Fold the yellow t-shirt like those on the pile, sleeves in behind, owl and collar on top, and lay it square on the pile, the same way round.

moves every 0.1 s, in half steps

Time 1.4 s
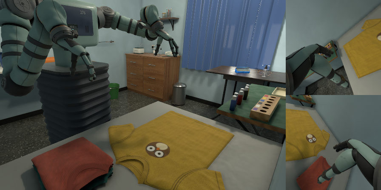C520 R452531376500600500584500446081t513490603i518589604m503590605e385543393 L527522446500600500416500554081t513510603i518411604m503410605e514497531

R498496502 L498496502
R498502502e490498481 L498502502
R500516502e469494448 L498518502e508502502
R498534500e456494424 L498534500e513508505
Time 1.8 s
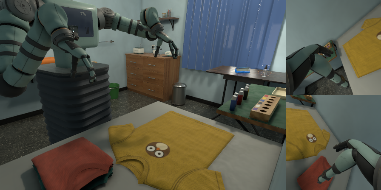C520 R452534376500600500584500446081t513490603i518589604m503590605e382543388 L527526446500600500416500554081t513510603i518411604m503410605e515498531

R498546500e451492417 L500544500e514520503
R498552500e452486422 L500552500e512530503
R498548500e463482430 L500548500e512528501
R500538502e473478437 L498538502e513526499
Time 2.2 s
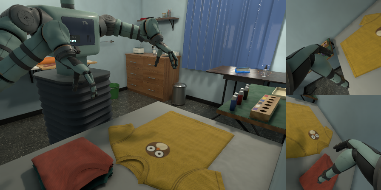C520 R452546376499600500584500446081t513490603i518589604m503590605e372540371 L527537446500600500416500554081t513510603i518411604m503410605e518503532

R500532502e481472440 L497532503e513524499
R498526502e485460441 L497526503e513518499
R498514502e490448444 L497514503e513508499
R498500502e494450462 L498500502e508496500
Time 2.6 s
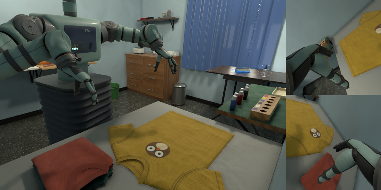C520 R452552375500600500584500446081t513490603i518589604m503590605e368532358 L527543446500600500416500554081t513510603i518411604m503410605e521507532

Re497472485
hold
hold
hold
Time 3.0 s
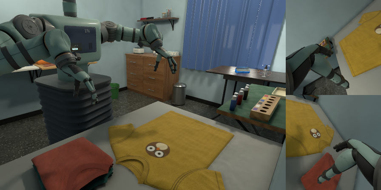C520 R452551376500600500584500446081t513490603i518589604m503590605e368528356 L526542446500600500416500554081t513510603i518411604m503410605e521506532

R504504501t500505501i500495501m500495500 L504504501t500495501i500505501m500505500
R508510500500502500500t500510501i500490501m500489500 L506512499500502500500t500490501i500510501m500511500
R515518499500504500500t500511501i500488501m500488500 L511524496500504500500t500489501i500512501m500512500
R521526499500506500500t500513500i500488500m500488500 L515534495500506500500t500487500i500512500m500512500
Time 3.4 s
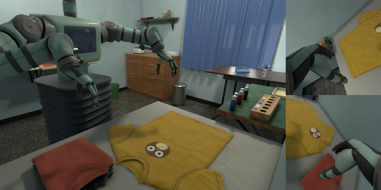C520 R454554375500600500583500445066t513500605i518578606m503579605e369530357 L529546445500600500417500555066t513500605i518422606m504421605e520509532

R528536496500506500500t500503500i500499500m500499500 L522546493500506500500t500497500i500501500m500501500
R534544493498508500500t501517500i500490500m500494500 L526556492498508500500t500483500i500510500m500506500
R538548494498508500500t500503500i500497500m500496500 L528560492498508500500t500497500i500503500m500504500
R538548494500508498500t500503500 L529560490500508500500t500497500
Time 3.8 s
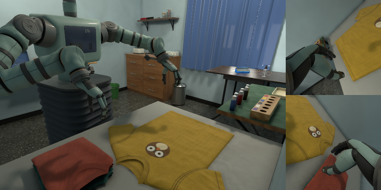C520 R462565374499600500580501440049t513510605i518570606m504573605e375538360 L535559443500600500420499560049t513490605i518430606m504427605e519516532

R538548494500508498500t500506499i500496499m500496499 L529560490500508498500t500494499i500504500m500504500
R536548494500508500500t500499500i500500499m500498500 L529560490498510498500t500501500i500500499m500502500
R536546494498510500500m500499500 L529560490498510500500t500502500m500501500
R538546494498510498500i500502500 L529558490498508500500i500498500
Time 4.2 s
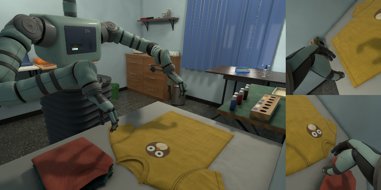C520 R471576372500600500575500434048t513510605i518570605m504570605e382544365 L542573440500600500425500566048t513490605i518430605m504430605e516523531

R538548494500508498500 L528558492500508500500
R536546494500508500500 L527558490500508500500
R530538494498508500500 L523550491498506498500
R524530495498506498500 L518538494498506498500
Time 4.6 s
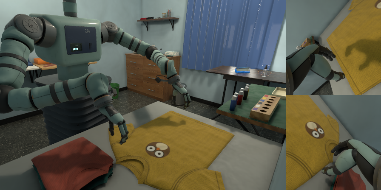C520 R479586370499600500571500430049t513509605i518570605m504570605e389549369 L548585438500600500428500570050t513492605i518429605m504430605e515528527

R515520497 L511524496
R508510500500502498500 L506514499500502500500
R502502500
R500498500 L500498500
hold
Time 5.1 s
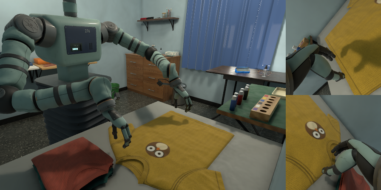C520 R481588370500600500570500429049t513509605i518570605m504570605e391550370 L549588438500600500430500571050t513492605i518429605m504430605e514530525

hold
R498498502
hold
R498496502 L496496501
R496494501 L496494501
hold
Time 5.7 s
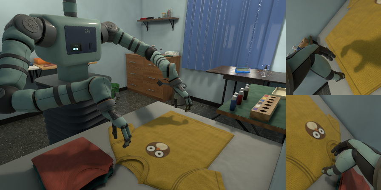C520 R480588370500600500571500429049t513509605i518570605m504570605e390550370 L549588438500600500429500571050t513492605i518429605m504430605e514530525

L498496502
hold
R500498502
hold
R498500502 L498500502
R498504502 L498504502
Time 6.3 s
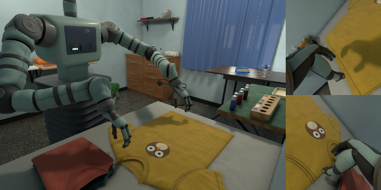C520 R480589370500600500570500429049t513509605i518570605m504570605e390550370 L549589438500600500429500571050t513492605i518429605m504430605e514530525

R498508502 L498508502
R498512502 L498512500
R496516499 L498516500
R496520499500500502500 L496520501
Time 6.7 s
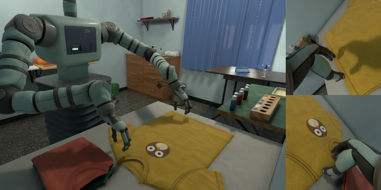C520 R480592370500600500570500429049t513509605i518570605m504570605e390550371 L549592437500600500429500571050t513492605i518429605m504430605e513531524

R498520502 L496520501
R498518502 L498518502
R498514502 L496514501498500500500
R498510500 L496510501
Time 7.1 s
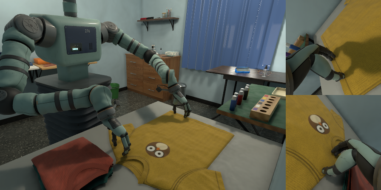C520 R480597370499600500570500429049t513509605i518570605m504570605e390551372 L548597437500600500429500571050t513492605i518429605m504430605e512534524

R498504500 L498506502
R498502502
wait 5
R500496502
hold
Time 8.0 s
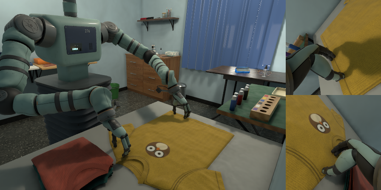C520 R480598370499600500570500429049t513509605i518570605m504570605e389552372 L548597437500600500429500571050t513492605i518429605m504430605e511534524

hold
hold
L500500500
R498500500 L500502500
R498502500 L498502502
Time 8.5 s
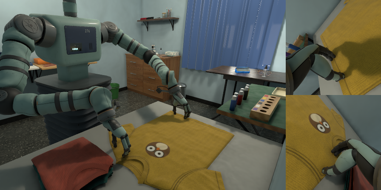C520 R480598370500600500570500429049t513509605i518570605m504570605e390552372 L548598437500600499429500571050t513492605i518430605m504430605e511535523

R500502502 L498504502
Lm500499500
hold
Rt499499499
hold
R498500500t500502500i500497501m500498501 Lt500498500i500502500m500502501
Rt500506500i500494500m500495500 Lt500495500i500505500m500505501
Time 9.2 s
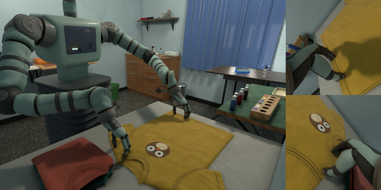C520 R480598370500600500570500429049t513508604i518570605m503570605e390552372 L548598437500600499429501571050t512492605i518430605m503430605e511535523

Lm500505500
Rt500505500i500495500m500495500 Li500505500m500505500
Rt500504500i500495500m500495500 Lt500496500i500505500m500505500
Rt500504500i500495500 Lt501496500i500505500m500505500
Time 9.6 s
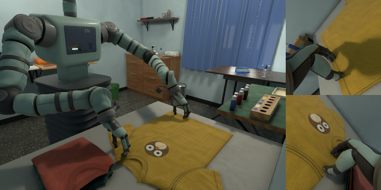C520 R480598370500600500570500429038t513514604i518565605m504565605e390552372 L548598437500600499430501571041t512489605i518435606m503435605e511535523

Rt500504500i500495500m500495500 Lt501496500i500505500m500505500
Rt500504500i500495500m500495500 Lt500495500i500506500m500505500
Rt500504500i500495500 Li500506500m500505500
Rt500504500i500495500m500495500 Lt500495500i500506500m500504500
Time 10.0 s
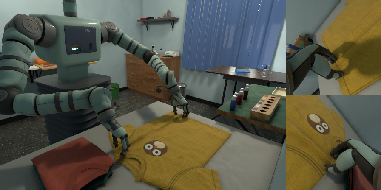C520 R480598370500600500570500429029t513518604i518559605m504559605e390552372 L548598437500600499430501571032t512486605i518441606m504441605e511535523

Rt500504500i500495500m500495500 Lt500495500i500506500m500504500
Rt500504500i500495500 Lt500494500i500506500m500504501
Rt500504500i500495500m500495500 Lt500494500i500506500m500504501
Rt499505500i500495500m500495500 Lt500494499i500507499m500505500
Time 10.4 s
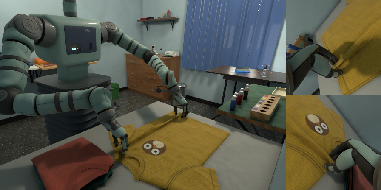C520 R480598370500600500570500429020t513522605i518554605m504554605e390552372 L548598437500600499429501571022t512481605i518447606m504446605e511535523

Ri500495500 Lt500494500i500507500m500505500
Rt500505500i500495500m500495500 Lt500494500i500506500m500505500
Rt500505500i500495500m500495500 Li500506500m500505500
Rt500505500i500494500m500495500 Lt500494500i500507499m500505500
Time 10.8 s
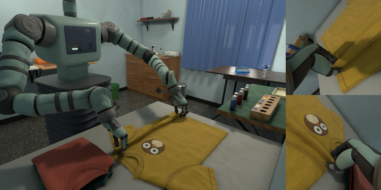C520 R480598370500600500570500429009t513526605i518548606m504548605e390552372 L548598437500600499429501571010t512475605i518454606m504452605e511535523

Rt500505500i500494500m500495500 Lt500494500i500507499m500505500
Rt500506500i500494499m500495500 Lt500493499i500506498m500505500
Rt500506500i500493498m500495500 Lt500494499m500505500
Rt500507499m500494500 Lt500497499m500505500
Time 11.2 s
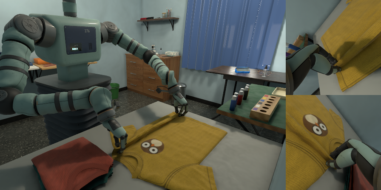C520 R480598370500600500570500429002t513529606i518544606m503544606e390552372 L548598437500600499429500571002t513474605i518460605m504457606e511535523

Rt500504499i500496499 Lt501489497i499505498m500503498
Rt501520492i498488495m500494496 Lt503473490i498514493m501507496
Rt504534483i497478489m501489493 Lt505461479i496523486m501511492
Rt506544473i497472483m502486490 Lt506457475i496526483m501512492
hold
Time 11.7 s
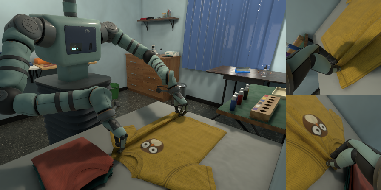C520 R480598370500600500570500429000t513530605i517542605m503542606e390552372 L548598437500600499429500571000t513472605i518460605m504460604e511535523

hold
Rm502486491 Lm501511493
Li495527482
hold
Lm501511493
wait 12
R500498500 L500500502
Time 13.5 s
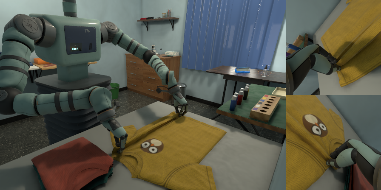C520 R480598370500600500570500429000t513531605i518542606m503542606e390552372 L548598437500600499430500571000t513471605i518460605m503461604e511535523

R500494500 L500494502
R500486498 L500486500
R500478498 L500478500
R500470498 L500470502e510482502
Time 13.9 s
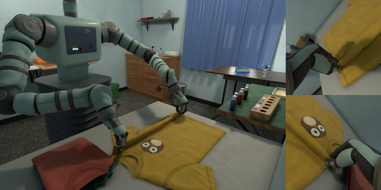C520 R480595369499600500571500429000t513531605i518542606m503542606e390551372 L548595437500600500429500571000t513471605i518460605m503462603e512534524

R500464498500498500500 L500464502500498500500
R503460497e507484485 L500462502
R503462497500498500500 L500462500
R503464497 L500462500502498500500
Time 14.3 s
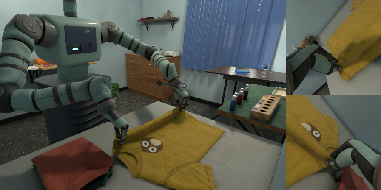C520 R481587368499600500572501430000t513531605i518542606m503542606e391549369 L549587437500600500429500570000t513471605i518460605m503462603e514530525

R503462497500498500500 L500462500
R501460496 L500462500
R501462496500498498500 L500462500
R501468496 L500468502500498500500
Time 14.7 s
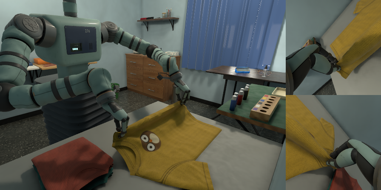C520 R482579367500600500572500431000t513531605i518542606m503542606e392546367 L549580437500600500428500569000t513471605i518460605m503462603e516526525

R500476498 L500474502
R500482500 L500482500
R500486500 L500488502
L500492502
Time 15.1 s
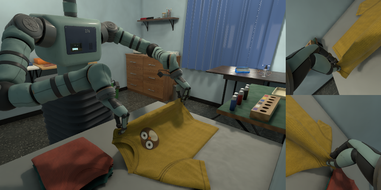C520 R482576367500600500572500431000t513531605i518542606m503542606e393545367 L549577437500600500428499569000t513471605i518460605m503462603e516524526

hold
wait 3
R500494500500498500500 L498494502
R503488497 L500490502500498498500
R508482494498498500500 L502482500
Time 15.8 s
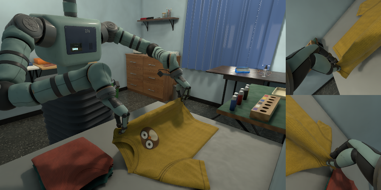C520 R483575366500600500573500432000t513531605i518542606m503542606e393545366 L549576437500600500427500568000t513471605i518460605m503462603e516524526

R512478492498496500500 L504476501500496500500
R519472490500496500500 L506472501500494500500
R522468486500496500500 L508468500498494500500
R524466485500494500500 L508464500498494500500
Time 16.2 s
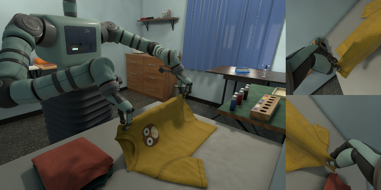C520 R487570364500600500575500434000t513531605i518542606m503542606e397542365 L551570437500600500425500566000t513471605i518459605m503462603e517522525

R524466485500494500500 L506466499500494500500
R524466485500494500500 L506468499500494500500
R524468483500492500500 L509468498500494500500
R524470483498492500500 L509470498500494500500
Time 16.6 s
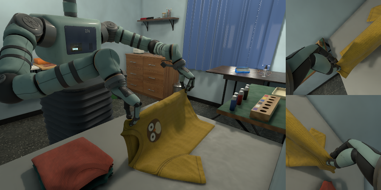C520 R493564360500600500578500438000t513531605i518542606m503542606e402537363 L553564436500600500422500562000t513471605i518460605m503462603e519518524

R526472485498494500500 L508472500500494498500
R528472486500494500500 L508472500500494498500
R526474483500494500500 L509474498500494500500
R526474483500492498500 L509474498500492500500
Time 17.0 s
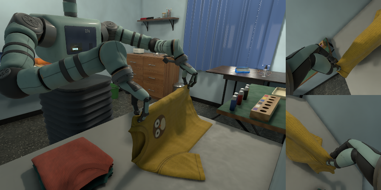C520 R499558356499600500581501442000t513531605i518542606m503542606e408533363 L556558436501600500419501558000t513471605i518460605m503462603e519516523

R528476486500492498500 L509476498500492500500
R523478487498494500500 L507480497500494500500
R519482490498496500500 L506484499500496500500
R512488494 L504488501500496500500
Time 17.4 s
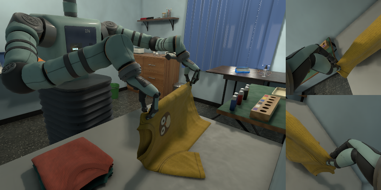C520 R505555353499600500584500446000t513531605i518542606m503542606e413530363 L558555435500600500416500554000t513471605i518460605m503462603e520514521

R507492497500498498500 L502490500
R502494498
hold
hold
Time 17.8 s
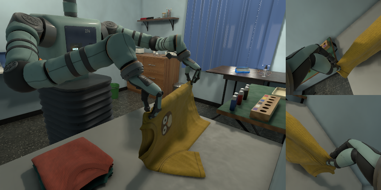C520 R506554352500600500584500447000t513531605i518542606m503542606e414529363 L558554435500600500416500554000t513471605i518460605m503462603e520513520

hold
hold
hold
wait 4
R495500503 L497502503
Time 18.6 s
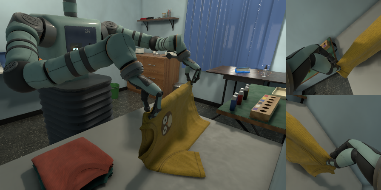C520 R506554352500600500584500446000t513531605i518542606m503542606e414529363 L558554435500600500416500554000t513471605i518460605m503462603e520513520

R495506503 L495506503
R493514505 L493512505
R490518506 L490518506
R486520509 L485520511
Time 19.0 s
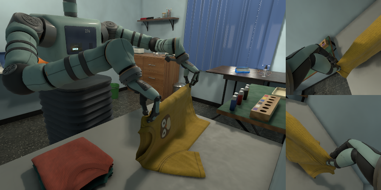C520 R505558353500600500584500446000t513531605i518542606m503542606e412531363 L557558436500600500416500554000t513471605i518460605m503462603e520515521

R478520514 L480520514498500498500
R474514517497500497500 L476516517497500495500i495527482
R471510518495500495500 L471512518497500495500
R471510518497500493500 L471510518497500495500e497506524
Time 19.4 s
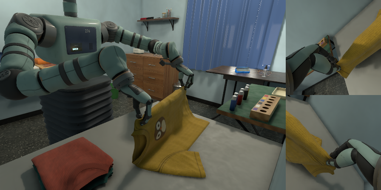C520 R499562357503600497584496446000t513531605i518542606m503542606e407535363 L552562439504600498416504554000t513471605i518459605m503461603e519518526

R471512518497500493500 L471512518497500495500
R474514517497500495500 L474514517497500495500
R476518515497500495500 L476516517497500495500
R476518515497498495500 L476518515497500495500
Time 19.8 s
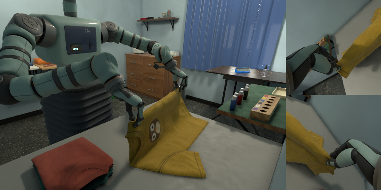C520 R494566360507600495584491447000t513531605i518542606m503542606e400539363 L546566442507600496416509553000t513471605i518459605m503461604e517520531

R476518515497498495500 L476518515495500495500
R477518513495500495500e473512502 L478518516495500493500
R478520514495500493500e475512503 L478520514497500493500
R478520514497500493500 L478522514497500495500
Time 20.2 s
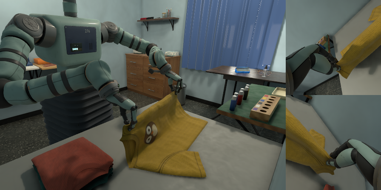C520 R489571363512599492584486447000t513531605i518542606m503542606e393542364 L542571445512599493416514553000t513471605i518459605m503461603e515525535

R479522512497500495500 L478522514497500495500
R481522512497500495500 L481522512497500495500
R481522512497500495500 L481524512497500495500
R481524512497500495500 L481524512497500495500
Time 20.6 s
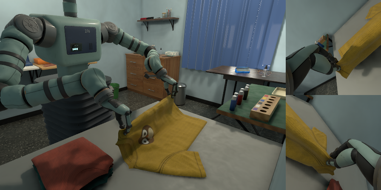C520 R486576365515598490583482448000t513531605i518542606m503542606e387546366 L538576448516598490417519553000t513471605i518459605m503461603e513529539

R481524512497500493500 L481522512495500493500
R481522512495500493500 L481522512495500493500
R481520512495500495500 L481522512497500495500
R483518511497500495500 L483516511497500495500
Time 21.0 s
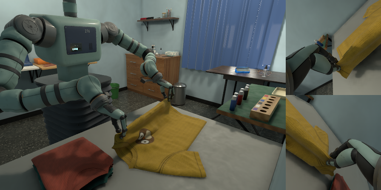C520 R482581368520597487582476448000t513531605i518542606m503542606e382549369 L534582450520597487418524552000t513471605i518459605m503461604e509534542

R488514510497500495500 L488512510497500495500
R490508506 L490508506
R493504503 L495504503498500498500
L497502503
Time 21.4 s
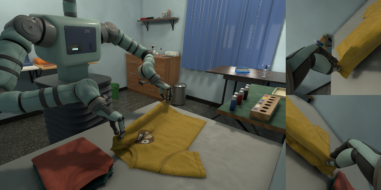C520 R480584369521597486582474448000t513531605i518542605m503542606e379551370 L533584451522597486418526552000t513471605i518459605m503461604e508536543

R498498502 Le502494498
hold
hold
hold
hold
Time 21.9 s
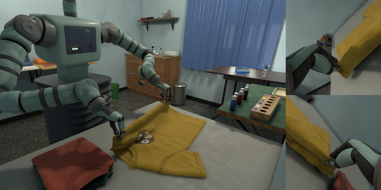C520 R480584369521597486582475448000t513531605i518542606m503542606e379551370 L533584451522597486418526552000t513471605i518459605m503461604e508535543

R498498502498500498500 L498498502
R495500503 L495500503
R493502505498500498500 L491502504498500498500
R490506506499500496500 L488504508
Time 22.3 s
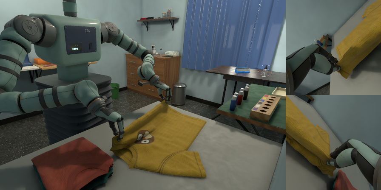C520 R480585369523596485581473449000t513531605i518542606m503542606e378551371 L532585451523596486419527551000t513471605i518459605m503461604e507536544

R486508509499500496500 L485506511497500495500
R483506511497500495500 L483506511497500495500
R481506512497500495500 L481506512497500495500
R481504512497500495500 L481504512497500495500
